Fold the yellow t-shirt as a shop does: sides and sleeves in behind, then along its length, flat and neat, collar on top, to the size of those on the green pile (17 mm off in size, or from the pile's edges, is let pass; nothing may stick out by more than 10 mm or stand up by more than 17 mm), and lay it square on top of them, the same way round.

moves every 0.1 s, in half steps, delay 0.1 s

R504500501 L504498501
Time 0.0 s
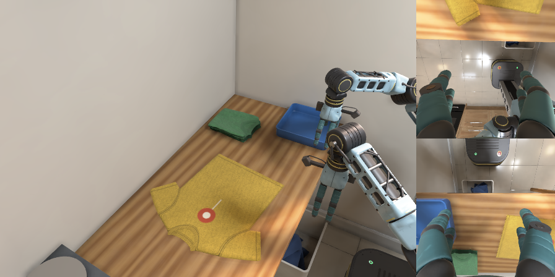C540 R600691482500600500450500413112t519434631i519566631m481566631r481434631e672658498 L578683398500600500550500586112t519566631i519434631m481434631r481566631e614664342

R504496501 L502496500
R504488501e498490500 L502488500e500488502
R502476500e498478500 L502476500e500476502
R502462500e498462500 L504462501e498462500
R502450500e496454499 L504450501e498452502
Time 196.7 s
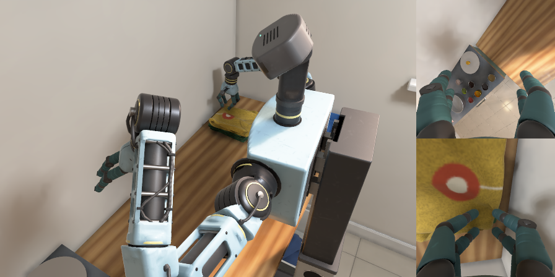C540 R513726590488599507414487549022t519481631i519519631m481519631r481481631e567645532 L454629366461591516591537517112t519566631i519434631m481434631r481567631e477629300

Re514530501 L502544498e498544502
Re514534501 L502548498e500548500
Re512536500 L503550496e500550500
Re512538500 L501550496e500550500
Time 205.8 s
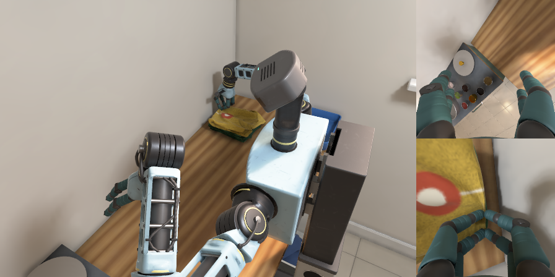C540 R508731593479597511426477563000t519491628i519505627m481504626r481494627e571662532 L454648366461591516592537517112t519566631i519434631m481434631r481567631e477649300

R505508495
R505508495t500524485m500469476r500532475
Rt500518491i500474483m500477485r500524485
Rt500505499i500493497m500496499r500506498
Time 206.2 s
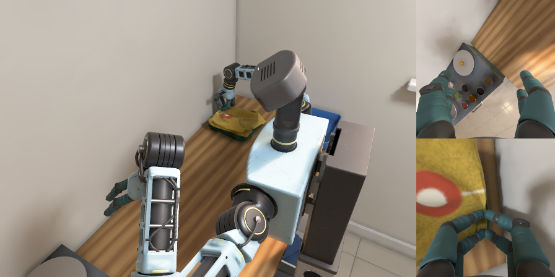C540 R508732592479597512426477563000t519491628i519505627m481504626r481494627e571663532 L454648366461591516592537517112t519566631i519434631m481434631r481567631e477649300

Rt500494503i500509503m500510504r500492504
Rt500493503i500511504m500512504r500490504
R502498498t500492503i500513504
Rt500496501i500507502r500493502
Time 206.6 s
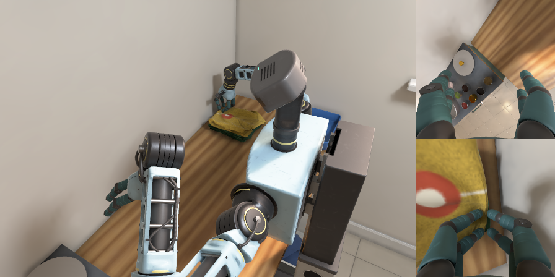C540 R508733592479597511426477563010t519486631i519512630m481512630r481488630e571663532 L454648366461591516592537517112t519566631i519434631m481434631r481567631e477649300

R502496498t500499500i500502500r500495501
Rr500495501
hold
Rr500496501
hold
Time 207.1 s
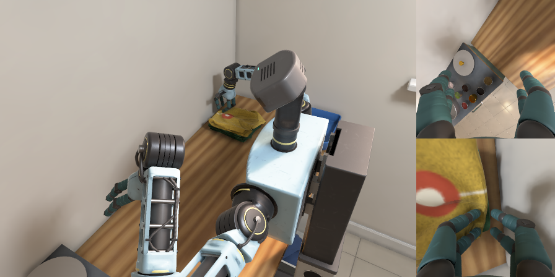C540 R508732592479597511426477563016t519484631i519516631m481516631r481483631e571663532 L454648366461591516592537517112t519566631i519434631m481434631r481567631e477649300

hold
R502494498
R502490498
R502484498r500498501
R504478499502498498500
R507476497r500501500
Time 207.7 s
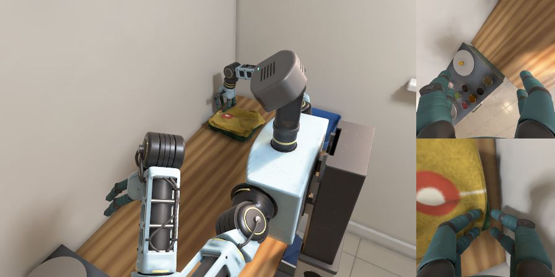C540 R508731592479597511426477563016t519484631i519516631m481516631r481482632e572662532 L454648366461591516592537517112t519566631i519434631m481434631r481567631e477649300

R509474497r500502499
R509476497500496500500
R512476500500496498500
R518476503500494498500r500501500
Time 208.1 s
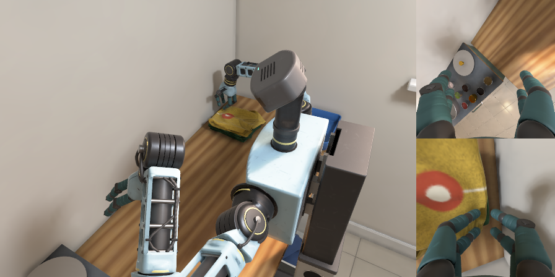C540 R510727592480597512425477562016t519484631i519516631m481516631r481483631e574661532 L454648366461591516591537517112t519566631i519434631m481434631r481567631e477649300

R523478506500494498500t500505500i500495500m500496500r500505500
R529478509500494498500
R534482512501494496500t500505500m500496500r500505500
R538484513499494496500t500503500i500496500m500496500r500504500
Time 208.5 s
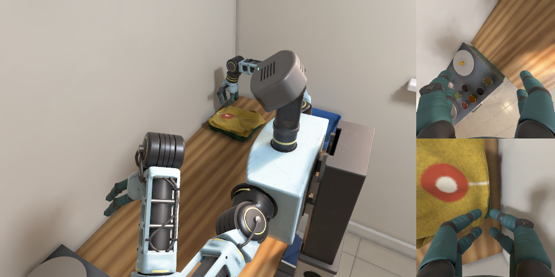C540 R513724593480597512423477559010t519487631i519513631m481514631r481486631e576660531 L454648366461591516592537517112t519566631i519434631m481434631r481567631e477649300

R538488513499494496500t500507497i500489496m500489496r500511496
R537492511499494496500t500501500i500498500m500498500r500502500
R535496510501494496500t500507497i500489495m500490495r500511495
R535500508501494496500t500498502i500503502m500502502r500497502
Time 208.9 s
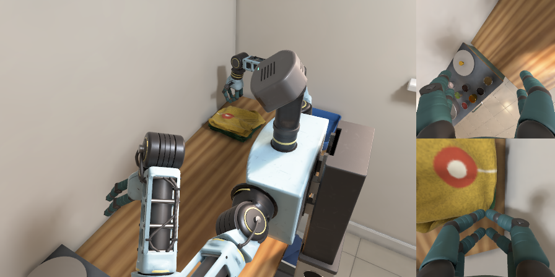C540 R519722596482598510420480556000t519492630i519507630m481507629r481493630e577660531 L454648366461591516591537517112t519566631i519434631m481434631r481567631e477649300

R535502508500494498500t500498501r500497501
R533504506500494498500
R531504506500494498500
R530506503500494498500i500501500
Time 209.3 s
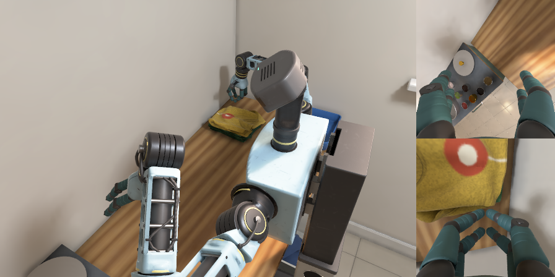C540 R525722598483598510418481553002t519491631i519509631m481509631r481491631e579660531 L454648366461591516592537517112t519566631i519434631m481434631r481567631e477649300

R528506503500494498500
R526508503500496498500
R524508502500496498500
R520506502
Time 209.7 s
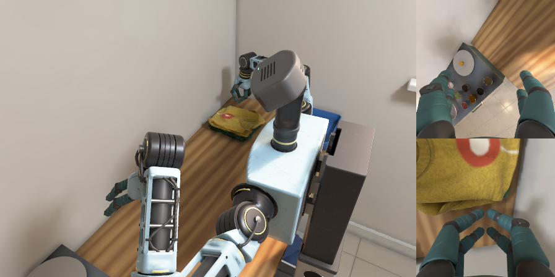C540 R530723598484598509416482551003t519490631i519510631m481509631r481490631e581660530 L454648366461591516592537517112t519566631i519434631m481434631r481567631e477649300

R516506501500498498500
hold
hold
hold
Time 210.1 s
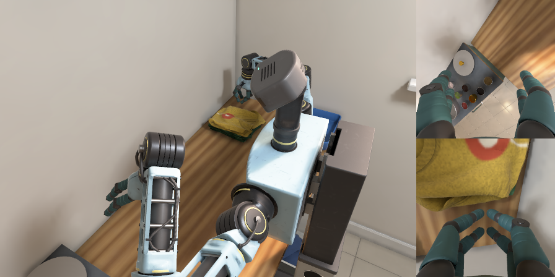C540 R532725599485598509415483549003t519490631i519510631m481509631r481490631e582660530 L454648366461591516591537517112t519566631i519434631m481434631r481567631e477649300

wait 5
R499500496
R497502493498500498500
R497506491
R497508491497498495500
